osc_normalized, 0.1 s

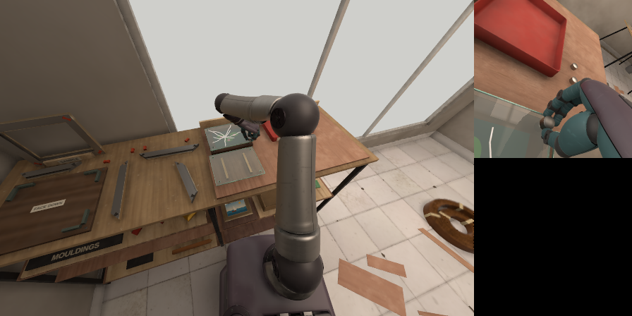R 599 59 66, 0 0 -100, 4 -100 0, 11, tips 15 35 124, 24 63 126, 6 58 125, -10 41 57, -21 40 52. Base. Camera 19 150 613, 64 -3 -77, -5 -100 0

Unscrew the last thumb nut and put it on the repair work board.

[0.000, 0.000, 0.000, -0.012, 0.000, 0.217, 1.00, 0.000, -0.007, 0.006, 0.000, 0.000, 0.006, 0.000, 0.000, 0.000, 0.002, 0.006, -0.006, -0.003, 0.007, -0.007, 0.000, 0.000, 0.000]
